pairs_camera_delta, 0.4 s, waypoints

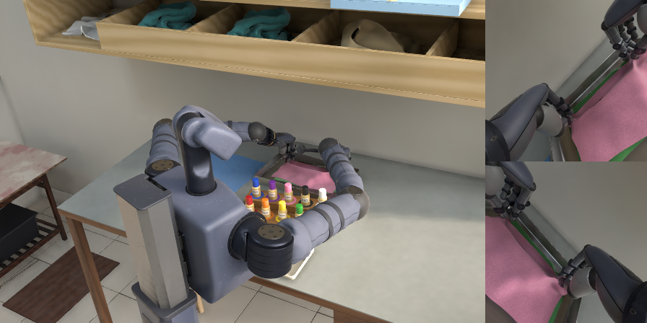R 332 27 1978, 19 72 66, 27 -69 67, 0, tips 15 36 123, 21 48 125, 3 45 124, -13 47 121, -28 49 109. L 180 -15 2076, 25 74 63, -71 58 -40, 0, tips 14 -38 122, 21 -50 125, 5 -50 122, -13 -47 121, -27 -49 109. Base. Camera 1128, -10 -85 -52

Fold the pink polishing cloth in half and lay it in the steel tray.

R: position x=+10 y=+9 z=+17 rotation rx=+3.7 ry=+4.4 rz=+2.2 thumb thumb_x=+4 thumb_y=+32 thumb_z=-16 index index_x=-2 index_y=-21 index_z=-11 middle middle_x=+3 middle_y=-9 middle_z=-5 ring ring_x=+0 ring_y=+1 ring_z=+1 little little_x=+0 little_y=+0 little_z=+0 | L: position x=+9 y=+8 z=+16 rotation rx=+1.6 ry=-1.4 rz=-3.4 thumb thumb_x=+5 thumb_y=-32 thumb_z=-16 index index_x=-3 index_y=+24 index_z=-12 middle middle_x=+0 middle_y=+5 middle_z=-2 ring ring_x=+0 ring_y=+0 ring_z=+0 | base forward=+0 left=+0 turn_left=+0.0
